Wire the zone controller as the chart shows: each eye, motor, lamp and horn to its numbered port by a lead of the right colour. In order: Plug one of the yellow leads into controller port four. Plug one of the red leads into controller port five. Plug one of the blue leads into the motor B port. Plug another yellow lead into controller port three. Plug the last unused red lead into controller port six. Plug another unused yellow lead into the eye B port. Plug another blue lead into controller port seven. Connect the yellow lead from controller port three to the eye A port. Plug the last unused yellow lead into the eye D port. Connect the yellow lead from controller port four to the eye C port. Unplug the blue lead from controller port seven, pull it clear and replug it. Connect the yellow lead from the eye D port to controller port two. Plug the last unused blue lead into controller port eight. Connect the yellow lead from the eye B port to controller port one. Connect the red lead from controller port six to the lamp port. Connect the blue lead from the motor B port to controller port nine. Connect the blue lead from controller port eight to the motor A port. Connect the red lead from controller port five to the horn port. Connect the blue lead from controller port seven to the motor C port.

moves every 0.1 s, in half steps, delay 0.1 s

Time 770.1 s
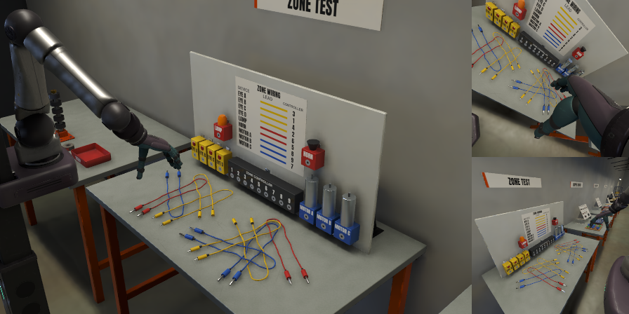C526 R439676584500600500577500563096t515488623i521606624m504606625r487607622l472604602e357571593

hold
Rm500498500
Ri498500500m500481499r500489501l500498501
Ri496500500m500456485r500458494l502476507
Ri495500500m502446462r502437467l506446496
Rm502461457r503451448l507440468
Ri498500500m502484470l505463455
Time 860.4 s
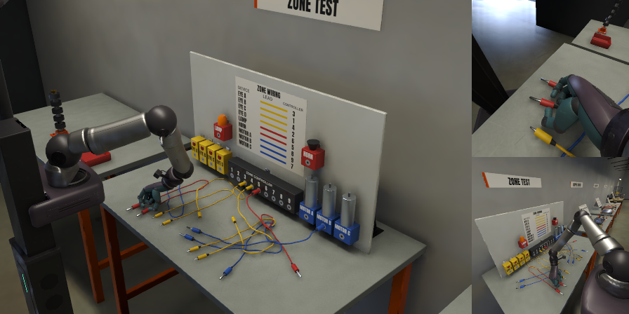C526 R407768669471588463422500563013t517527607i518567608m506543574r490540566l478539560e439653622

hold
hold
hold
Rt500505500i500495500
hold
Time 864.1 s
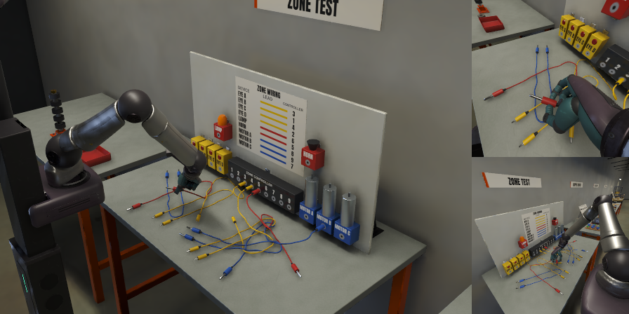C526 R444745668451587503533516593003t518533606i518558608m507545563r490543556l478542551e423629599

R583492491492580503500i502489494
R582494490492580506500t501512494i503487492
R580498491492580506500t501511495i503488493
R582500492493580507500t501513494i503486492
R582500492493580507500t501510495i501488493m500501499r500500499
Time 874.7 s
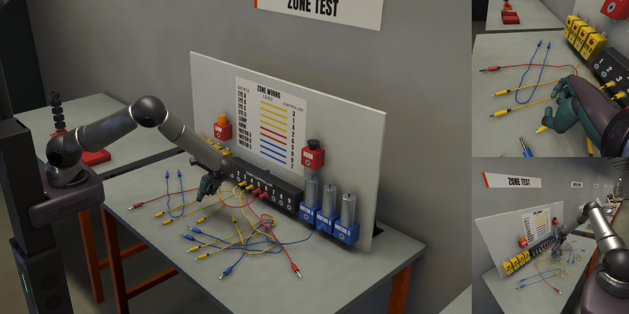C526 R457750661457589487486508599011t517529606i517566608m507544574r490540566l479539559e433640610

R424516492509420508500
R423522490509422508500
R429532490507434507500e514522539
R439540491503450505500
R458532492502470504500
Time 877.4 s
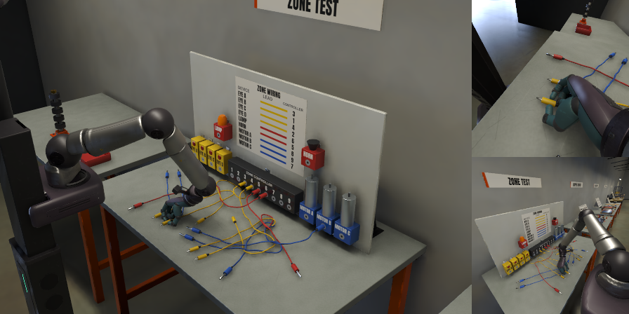C526 R430770650464588470436500576003t518533606i518560608m507544574r490540566l479539559e438651614

Rt500498500i500499500
Rt501503498i501496498m500500499r500500499
R497500500500500500500t501508496i502492496m500500497r500500497l500500498
Rt501510495i502490494l501500497
Rt501510496m500500497r500500497
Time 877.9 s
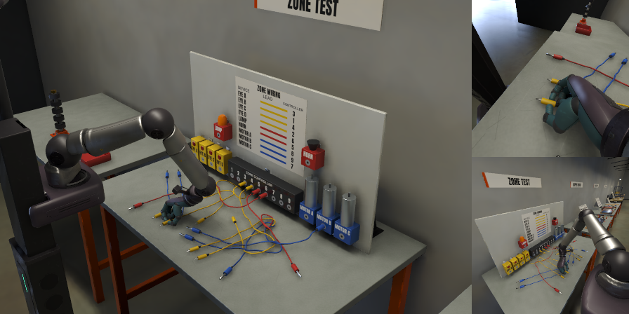C526 R430770650464588470435500576001t518534606i519557607m507544571r490540564l479539558e438651614

R499502499m500500497r500500497l501501497
Rm500500497r500500497
Ri502490495m500500497r500500497l500500498
Rm500500497r500500497l500500498
hold
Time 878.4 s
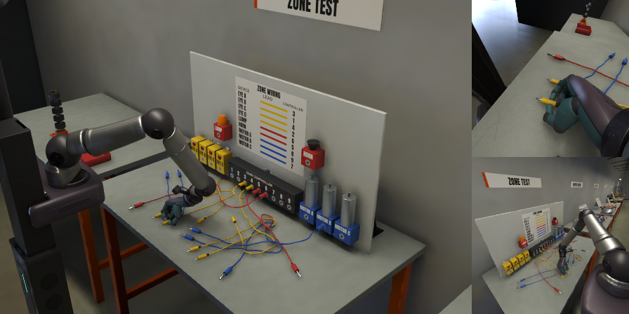C526 R430770650464588470435500576001t518535606i519557607m507544567r490540560l479540554e438651614

Rm500500497r500501497l500501498
hold
hold
R500480500500502500500m500501498r499501498l500501499
R499456504500508500500t501516491i503485491m500501500r499501499
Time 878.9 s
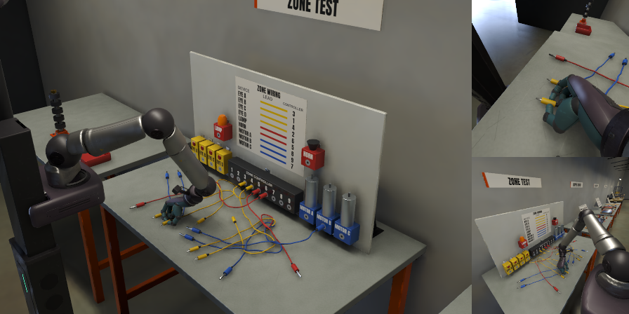C526 R431769650464588470436500577001t518535606i519556608m507545563r490541557l479541551e438651613

R502430518500528500500t502522487i504480486r500502499
R506418535500548500500t503522486
R511422550500564500500i505479485m500500499r500501499
R514430563500572500500
R514442569500576500500
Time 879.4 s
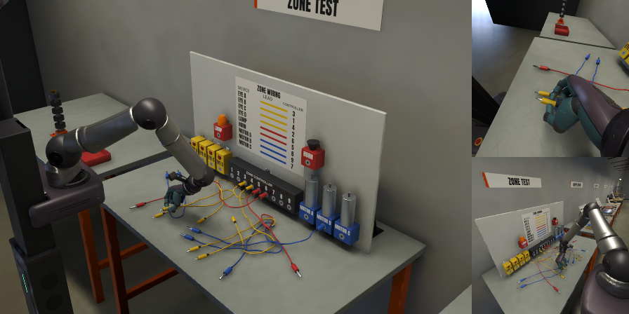C526 R432755658457588482464501593001t518535606i518556608m507545563r490543556l478541551e431639608

R513452573501578501500
R514460574501578501500
R514466574501578501500
R514472574500576500500
R511476574500576500500
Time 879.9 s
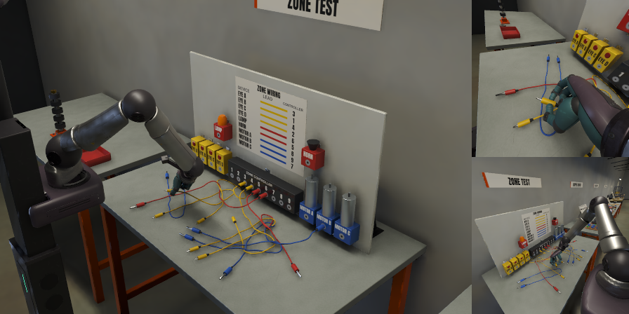C526 R435746676454588511523500597000t518535606i518556608m507545563r490543556l478541551e426631602

R510482576501576499500
R509486575501578499500
R507490573501578499500
R507494573500576500500
R508494572500576500500
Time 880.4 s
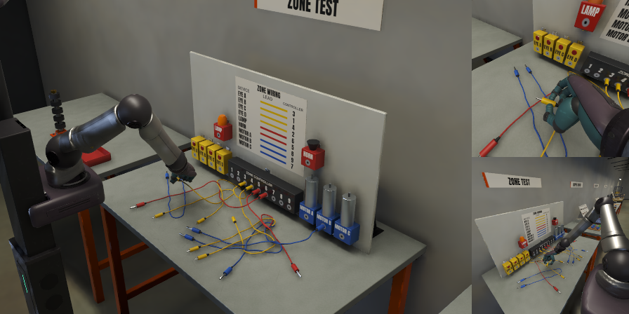C526 R438745691465588532567500574000t518535606i518556608m507545563r490543556l478541551e426638592

R510494573500576500500
R510494573501578499500e550692486
R512494577503580497500
R509498580503580497500
R509500583503578497500
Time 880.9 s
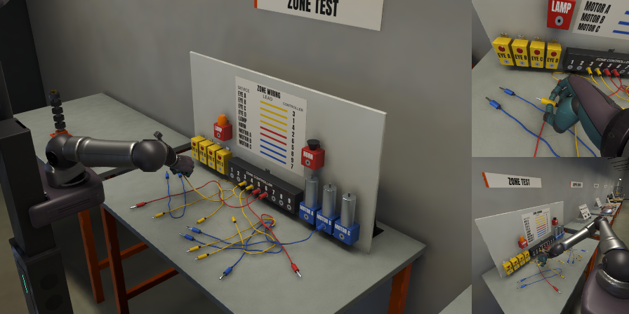C526 R441744707486588545596501528000t518535606i518556608m507545563r490543556l478541551e436671591

R508504585501578499500
R508506587501578499500e533568677
R507508589501578499500e516566686
R507512592501578499500e500558690
R507516595500578497500e481556692
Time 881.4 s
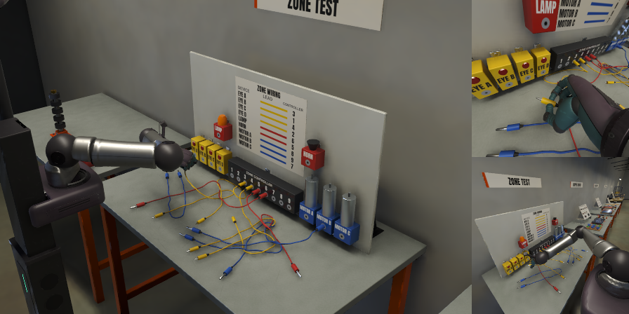C526 R445746725512587547596501473000t518535606i518556608m507545563r490543556l478541551e443684625

R508520596500578497500
R510530594499576499500
R511538590500572500500
R514548571500556500500
R514552550501538499500
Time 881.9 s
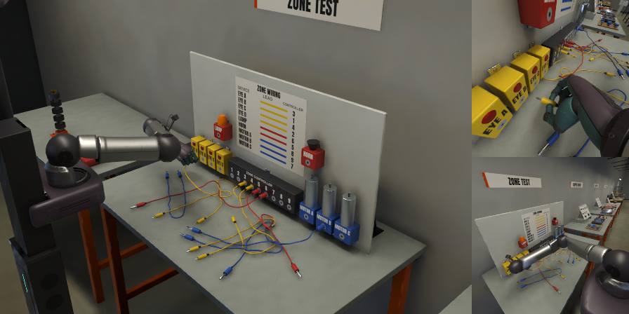C526 R448752744534587534570500429000t518535606i518556608m507545563r490543556l478541551e433694661

R511538523
R506520508501508499500
hold
hold
hold
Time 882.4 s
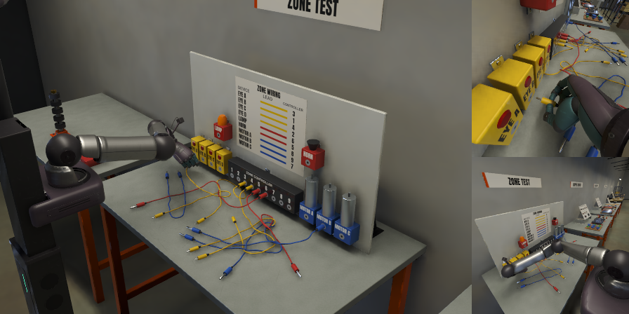C526 R450757747538587531564500423000t518535606i518556608m507545563r490543556l478541551e429697667

hold
hold
hold
R501496499
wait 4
R504498501
R506498505499500501500
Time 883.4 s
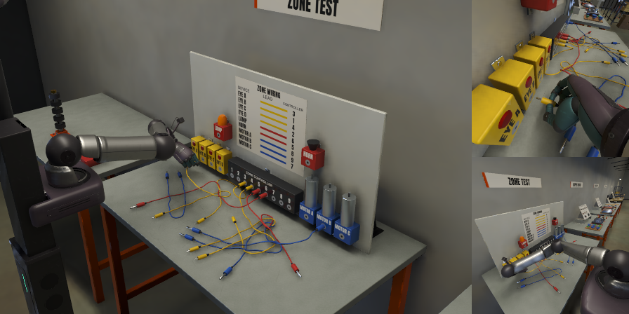C526 R450757747538587531564500423000t518535606i518556608m507545563r490543556l478541551e429696667

R507498507
R506498508
R507498507
R509498505
R509498505
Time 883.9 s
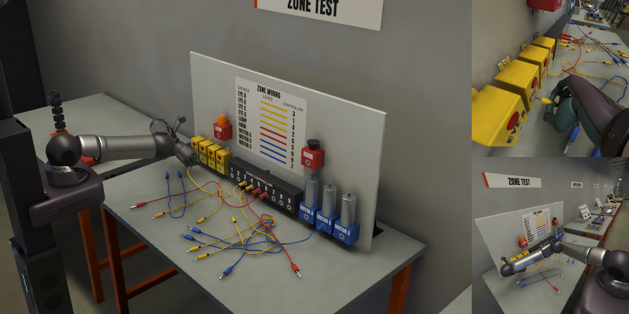C526 R452757749537588531564500423000t518535606i518556608m507545563r490543556l478541551e428696668

R507496504
R507496504
hold
hold
hold
R503496500
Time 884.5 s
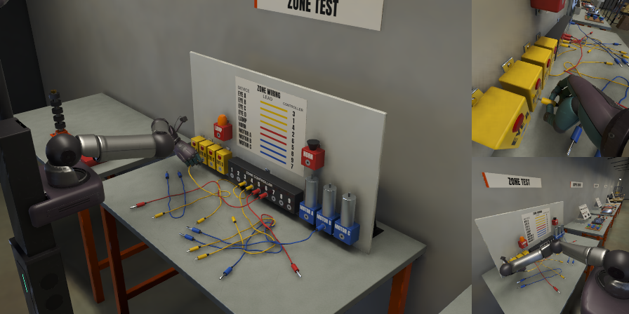C526 R453757750537588531564500423000t517535606i518556608m507545563r490543556l478541551e428696669

R506494502
R509494508
R513494512
R513496512
R515494513
R518496516
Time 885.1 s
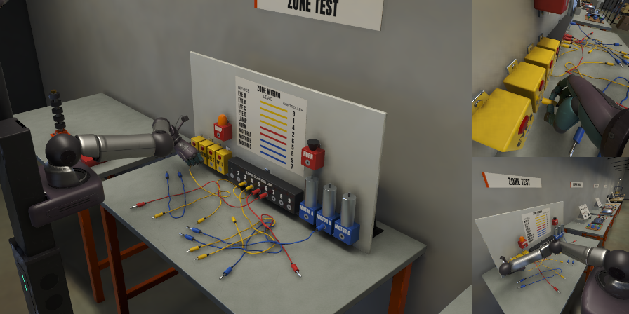C526 R454757752537588530564500423000t516536606i518557608m507545563r490543556l478541551e427695670

hold
hold
hold
hold
R501496501e500508497
R496496496t504516491i504483489e502506494
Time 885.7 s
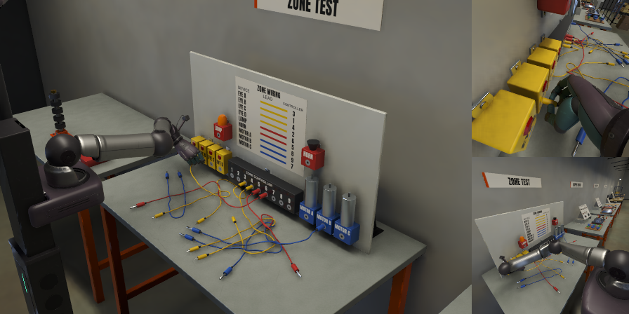C526 R455757752537588530563500423000t515536606i518557609m507545563r490543556l478541551e427696671

R494496495t501506497i501493497
Rt500499500i500501500
R496496496t500497500i500503500
Rt500496500i500504500
hold
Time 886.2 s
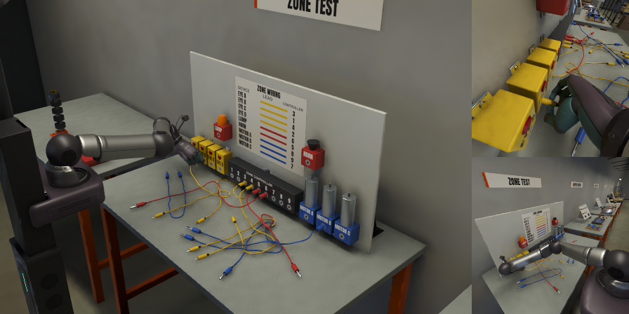C526 R454756752537588531564500423005t516533606i518560609m507545563r490543556l478541551e427696670

Rt499500500
Rt500501500i499502500m500499503r500499502l500499502
Rt501500500i499501499m500499506r500499504l500499503
Rm499500507l501497504
Ri500500499m499500506r500499506l501499505
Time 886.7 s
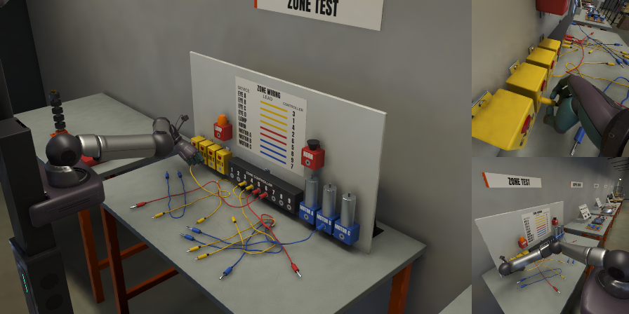C526 R454756752537588531564500423007t516532606i518563608m507544568r490542559l478540554e427696670

Rt501500500m500500505
R497494495500498500500m500500502r500499505l500500503
R482474481500490500500m500500502r500500502
R466454469500478500500t500495501i499504500m500500502r500500502l500500502
R451448459500458500500
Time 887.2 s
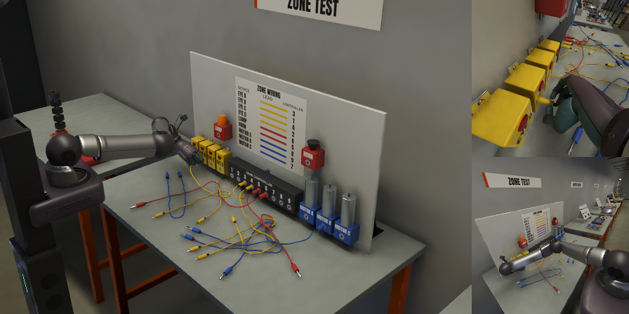C526 R452753750536588532567500426008t517530606i518564608m506544573r490541565l479539559e430694667

R445456454500440500500t500496500e550470408
R441472452499428501500i500501500e548472398
R441482452499424501500e542476393
R441494455497422500500e535476395
R441504455500422500500e528478394
